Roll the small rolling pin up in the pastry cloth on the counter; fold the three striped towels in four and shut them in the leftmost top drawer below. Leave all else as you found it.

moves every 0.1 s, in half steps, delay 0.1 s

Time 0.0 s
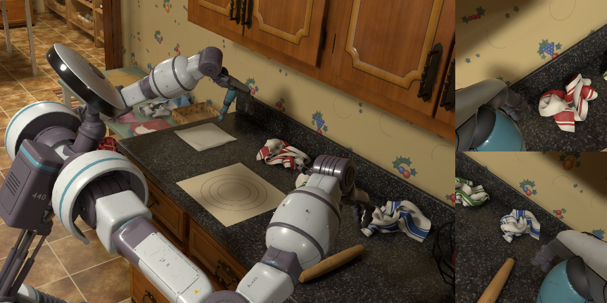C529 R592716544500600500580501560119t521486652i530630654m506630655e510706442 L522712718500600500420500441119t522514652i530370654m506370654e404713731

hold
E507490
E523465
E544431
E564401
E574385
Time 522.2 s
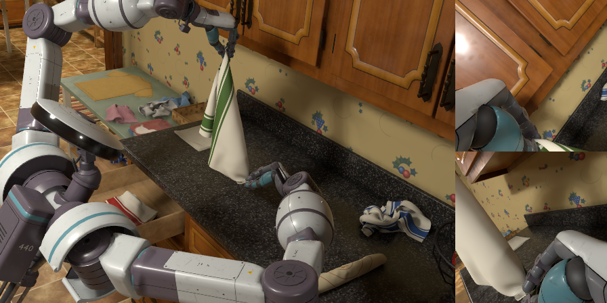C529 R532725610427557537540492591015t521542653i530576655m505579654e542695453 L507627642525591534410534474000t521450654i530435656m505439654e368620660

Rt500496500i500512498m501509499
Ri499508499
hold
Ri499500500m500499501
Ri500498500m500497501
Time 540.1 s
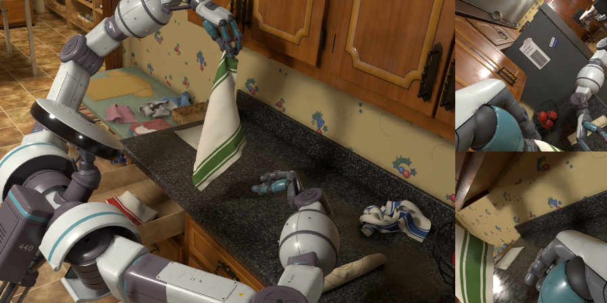C529 R539718597421538548552500585035t522530654i530585654m506586654e536700440 L510625638543590488441537572000t520451654i530436655m505439654e387653687

R512498521500486497500e521508535 L497498498500510500500
R511500523500486497500 L497498498500510500500
R511500526500486497500 L498500496499512502500
R514500525498484499500 L500500497499514502500
R514500525498484499500 L501500496500514500500
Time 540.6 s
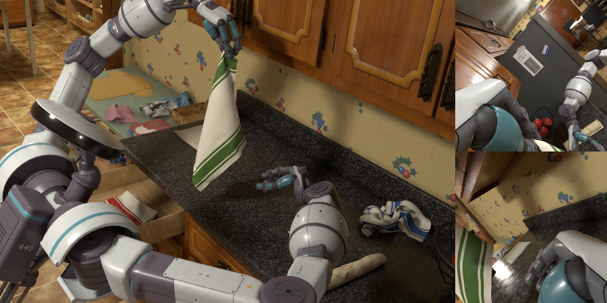C529 R542718603416540538541499591035t522530654i530585654m506586654e542702451 L509625637541590484448537577000t520451654i530436655m505439654e390654688

R514500528500484500500 L498498496500514500500
R513500530501484498500 L498498496500512500500
R511500528500482497500 L498498496500512500500
R513498527500482497500 L498500496500514500500
R513500527498482499500 L498500496500514500500
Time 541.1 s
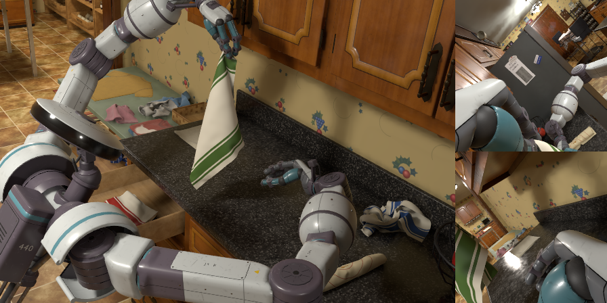C529 R545719609412541524526499596035t522530654i530585654m506586654e547702465 L509625636540590479458538583000t520451654i530436655m505439654e394655687

R513500527498484499500 L498500496499514502500
R513500527500484497500 L498498496499512502500
R511498526500484497500 L498498496500512500500
R509498524500486497500e510506554 L500498497500512500500
R509498522500486500500e510514554 L500500497500512500500
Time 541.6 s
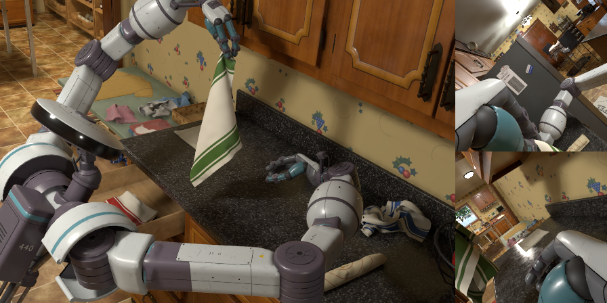C529 R549719615410543512513500599035t522530654i530585654m506586654e551701480 L508625635537590475467538586000t520451654i530436655m505439654e399656687

R510502520500486500500e508520550 L500500497500510500500
R510502520498488499500e506516549 L500500497502508501500
R509500519500490497500 L500498497502508501500
R505498516501490498500 L496498495500508500500
R501500508500494500500
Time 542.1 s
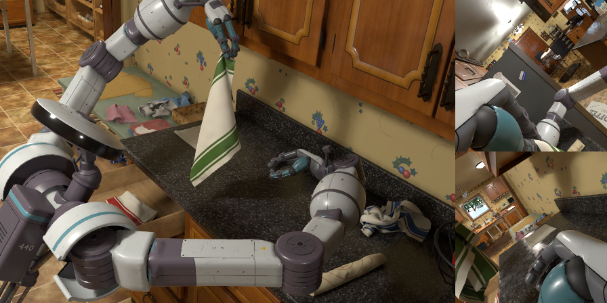C529 R551718621410544501501500600035t522530654i530585654m506586654e552705493 L508624634534590472475537590000t520451654i530436655m505439654e403656686

L500500500
hold
R501500498
hold
hold
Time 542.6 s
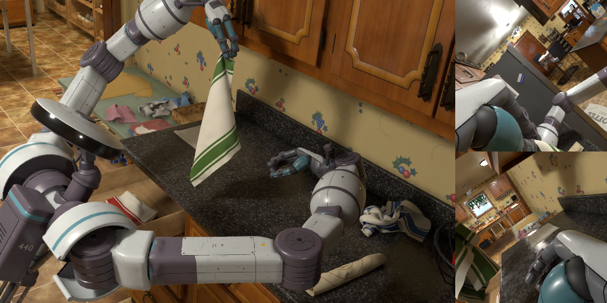C529 R551718622410544498498500600035t522530654i530585654m506586654e553705496 L507624634534590471477538590000t520451654i530436655m505439654e403657686

hold
hold
hold
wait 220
R497498500500502500500 L502498501
R497498500499504502500 L503496502500496500500
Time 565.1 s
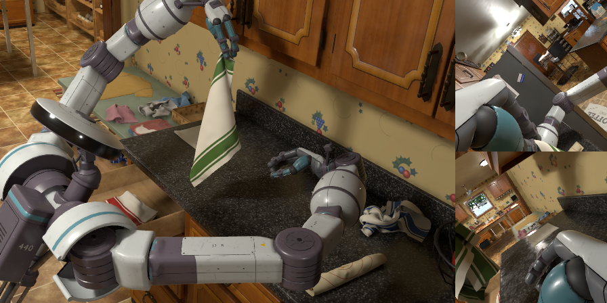C529 R551718622410544498498500600035t522530654i530585654m506586654e553705496 L507624634534590471477538590000t520451654i530436655m505439654e403657686

R494498501499504504500 L503496502500494500500
R494498501499506504500 L502494501500494500500
R494496501499506504500 L503494502500492500500
R494494501501508506500 L505494504500492500500
R492496501501508506500 L505494504500492500500
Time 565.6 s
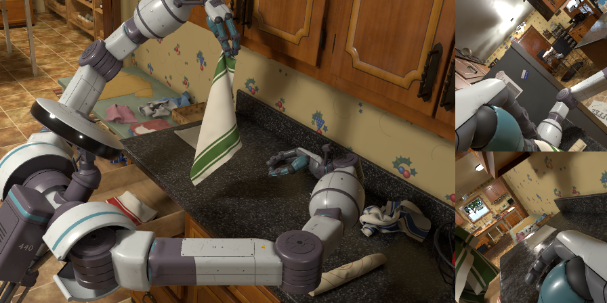C529 R550718622409541502503501600035t522530654i530585654m506586654e552705493 L508623635535590473472538588000t520451654i530436655m505439654e402656685

R492496501500508507500 L505494504500492500500
R492496501498508506500 L506494502500490500500e496498499
R492496501498508506500 L505494504501490498500e494500501
R492496501500508507500 L505494504501490498500
R492496501500510507500 L505492504500490500500
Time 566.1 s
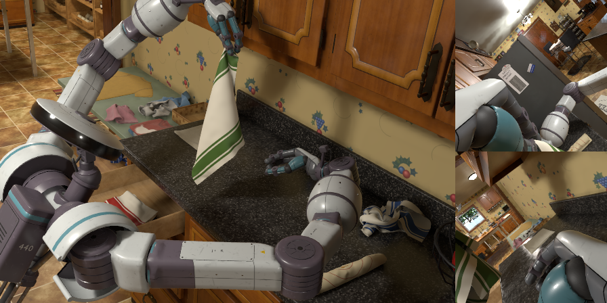C529 R548716623407536508510502600035t522530654i530585654m506586654e552705489 L510622636537590476465537586000t520451654i530436655m505439654e401655685

R490496500500510507500 L505494504500490500500
R492494501500508507500 L506492505500490500500
R492496501500508507500 L505492504500490500500
R492496501498508506500e497508480 L505492504500490500500
R492498501498510506500 L505494504501490498500
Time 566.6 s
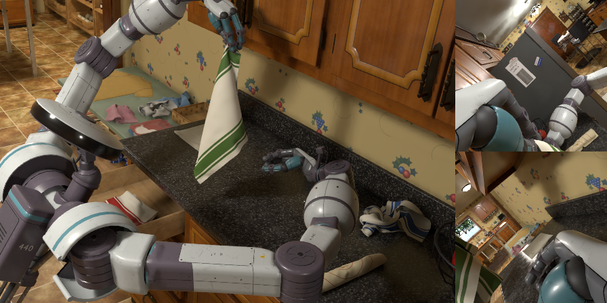C529 R546715623406530515516503599035t522530654i530585654m506586654e552706484 L511620637539590479458537583000t520451654i530436655m505439654e399652685

R492496501501510506500 L506494505501490498500
R490496500501508506500 L506494505500490500500
R492496501501508506500 L505492504498490499500
R492496501498508506500e497508483 L505494504500492500500
R493496500498508506500 L505494504500492500500
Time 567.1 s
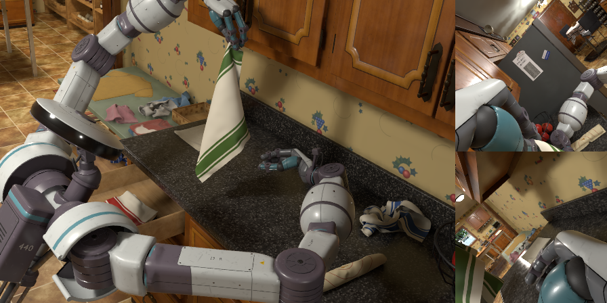C529 R543714624406525523525505597035t522530654i530585654m506586654e551707480 L513618638541590483451538578000t520451654i529436655m505439654e397651684

R492496501499506504500 L506496502500492500500
R494496501499506504500 L504494501500492500500
R493498502499506504500 L503496502500494500500
R494498501 L500496503501496498500
R497498500500502503500 L502498501501496498500
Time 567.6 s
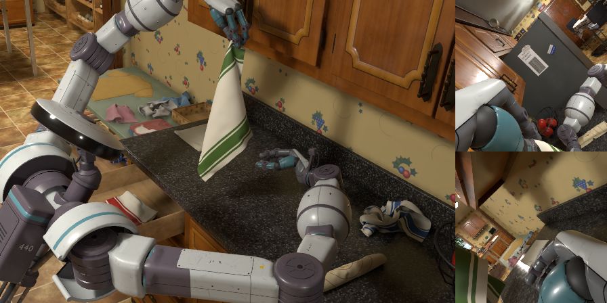C529 R541713625406522528530507595035t522530654i530585654m506586654e550708476 L514617639542590485446537575000t520451654i529436655m505440654e396649683

L502498501500498500500
hold
L500500500
hold
hold
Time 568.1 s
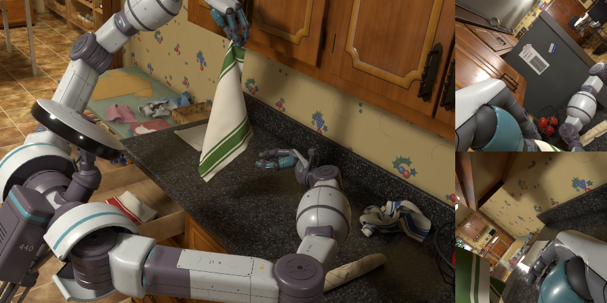C529 R541712625406521528530507595035t522530654i530585654m506586654e550708476 L514617639542590486445537575000t520451654i529436655m505440654e396649683

R500500500
hold
hold
hold
hold
hold
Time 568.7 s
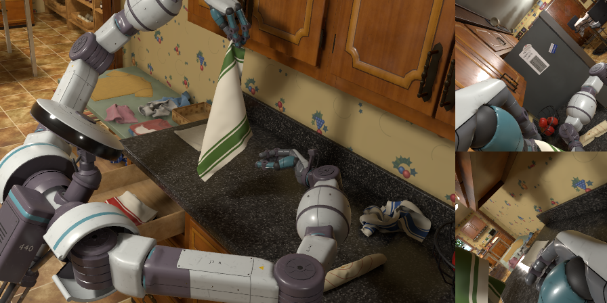C529 R541712625406521528530507595035t522530654i530585654m506586654e550709476 L514617639542590486445537575000t520451654i529436655m505440654e396649683

hold
hold
hold
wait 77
R496500505502502501500t500499500i500501500m500501500
R492498511500504503500
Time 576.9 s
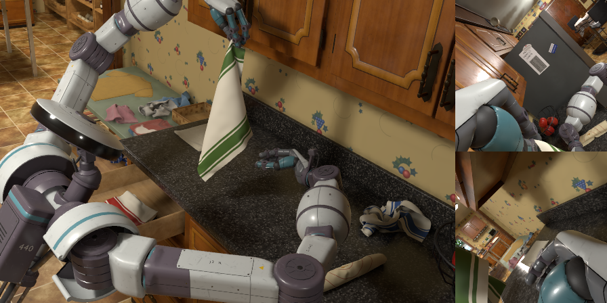C529 R541712625406521528530507595035t522530654i530585654m506586654e550708476 L514617639542590486445537575000t520451654i529436655m505440654e396649683

R486496515500506503500t500496500i500504500m500503500e500510500
R484496518502506504500t500499500i500501500m500501500e500510500
R484496518504506505500t500496500i500504500m500504500e500510500
R483496520502506507500t500499500i500501500m500501500e500508500
R482494521501508506500t500496500i500504500m500504500e500506500
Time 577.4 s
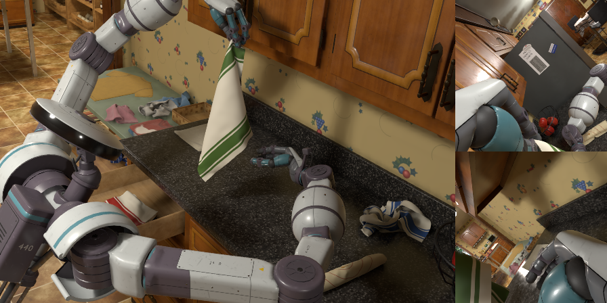C529 R538711629407518532534507594040t521528654i530588654m506588654e550710476 L514617639542590486445537575000t521451654i529436655m505440654e396648683

R481496523501508506500t500499500i500501500m500501500
R481494523504508505500t500496500i500504500m500504500
R482496521504508505500t500499500i500501500m500501500
R483496520504506505500t500496500i500504500m500504500
R484496518501506506500t500499500i500501500m500501500
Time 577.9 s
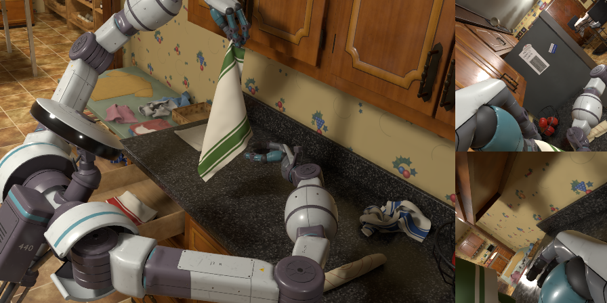C529 R533710635409512539540507591049t521524654i530593655m505593655e551712478 L514617639542590486445537575000t521451654i529436655m505440654e396648683

R488496516501506506500t500496500i500503500m500504500
R488496513t500493500i500506500m500506500
R491500508502502501500t500493500i500507500m500507500
hold
Ri500502500
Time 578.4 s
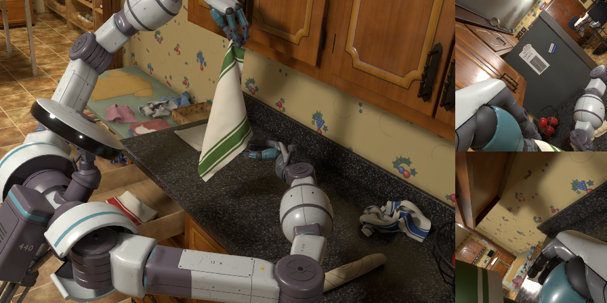C529 R530709638410509542543507590062t521517654i530599655m505599655e551712479 L514617639542590486445537575000t521451654i529436655m505440654e396648683

hold
hold
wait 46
R494500498500502500500
R490500497
R486500495500502500500e498508489
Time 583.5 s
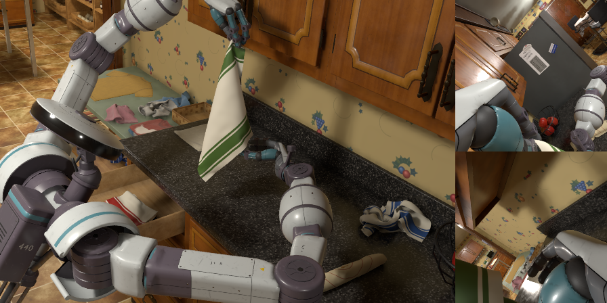C529 R530709638410509543543507590066t521515654i530601655m505601655e551712479 L514617639542590486445537575000t521451654i529436655m505440654e395648683

R484502495500502500500e498512489
R484504495500504500500e498512489
R482500497500504500500e497508490
R481500496500504500500
R480498497500504500500
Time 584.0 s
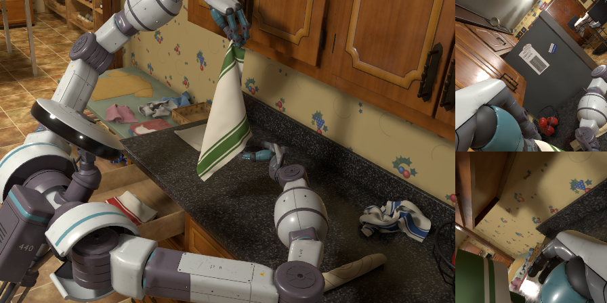C529 R526710637411509545546507589066t521515654i530601655m505601655e551714476 L515617639542590486445537575000t521451654i529436655m505440654e396649683

R478504499500506500500
R480500500500508500500
R478500499500508500500
R477500501500510500500e498490486
R480498503500512500500e498490489
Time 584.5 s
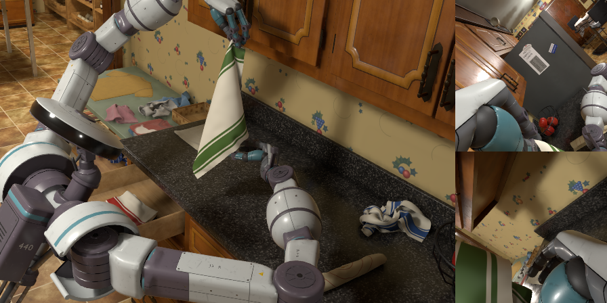C529 R521710637414509550551507586066t521515654i530601655m505601655e550712473 L514617639542590486445537575000t521451654i529436655m505440654e395648683

R484500505500512500500e498484496
R488498506500510500500e498476496
R490498507500510500500e499476502
R491502506500510500500e498474499
R494498508500510500500e498470499
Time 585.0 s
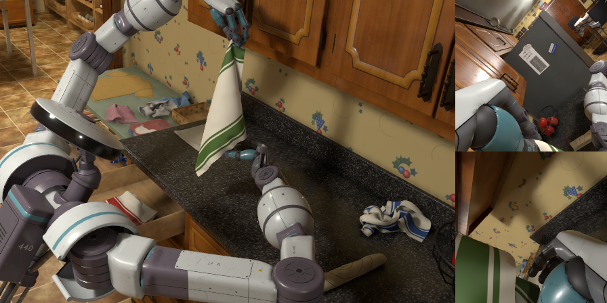C529 R517709639420509559560507580066t521515654i530601655m505601655e549708472 L514617639542590486445537575000t521451654i529436655m505440654e396649683

R495498506500508500500e498470499
R492500507500508500500e498470503 Le500502500
R495500506500508500500e499466502
R496500505498506499500e498466503
R498500503498504499500
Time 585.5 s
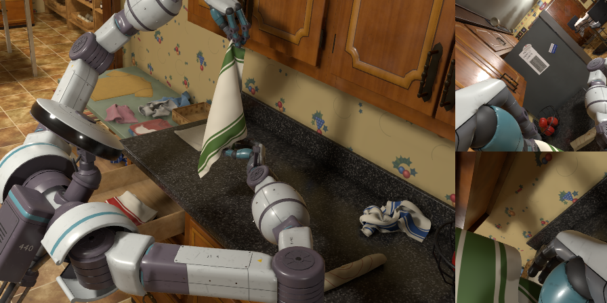C529 R516709641425508565566507575066t521515654i530601655m505601655e549700472 L514617639542590486445537575000t521451654i529436655m505440654e396649683

hold
R500498500
hold
hold
hold
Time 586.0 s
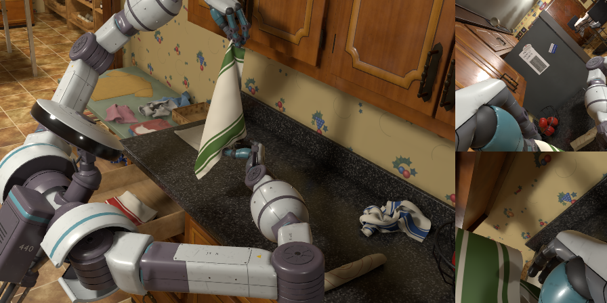C529 R516709641425509566566507574066t521515654i530601655m505601655e549697473 L514617639542590486445537575000t521451654i529436655m505440654e396649683

hold
hold
hold
hold
hold
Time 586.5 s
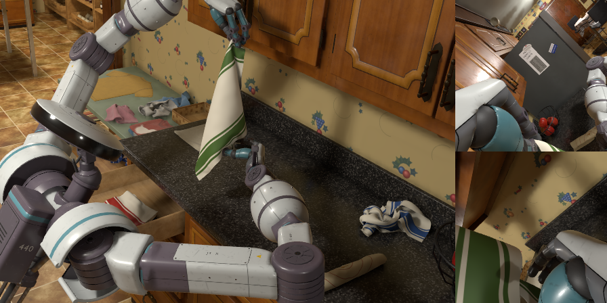C529 R516709641425509566566507574066t521515654i530601655m505601655e549697473 L514617639542590486445537575000t521451654i529436655m505440654e396649683

hold
hold
hold
hold
hold
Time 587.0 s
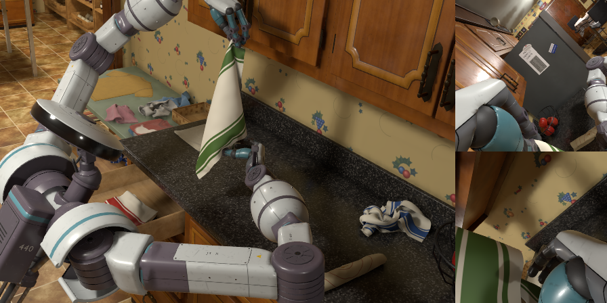C529 R516709641425509566566507574066t521515654i530601655m505601655e549697473 L514617639542590486445537575000t521451654i529436655m505440654e396649683

hold
Lm502509495
hold
hold
hold
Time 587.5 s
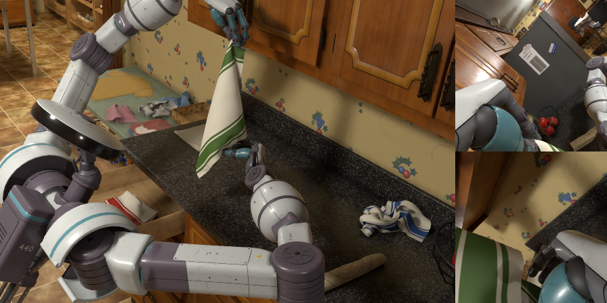C529 R516709641425509566566507574066t521515654i530601655m505601655e549697473 L514617639542590486445537575000t521450654i530436655m506439654e396649683

hold
hold
hold
hold
hold
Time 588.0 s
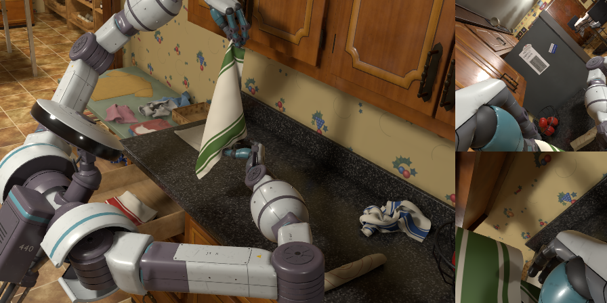C529 R516709641425509566566507574066t521515654i530601655m505601655e549697473 L514617639542590486445537575000t521450654i530436655m506439654e396649683

hold
hold
hold
hold
hold
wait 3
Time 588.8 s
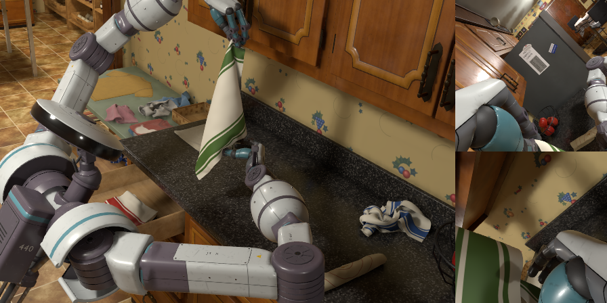C529 R516709641425509566566507574066t521515654i530601655m505601655e549697473 L514617639542590486445537575000t521450654i530436655m506439654e396649683

hold
hold
hold
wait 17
R497500500500502500500t500501500i500498500m500498500
R496498502500504500500t501505500i500497500
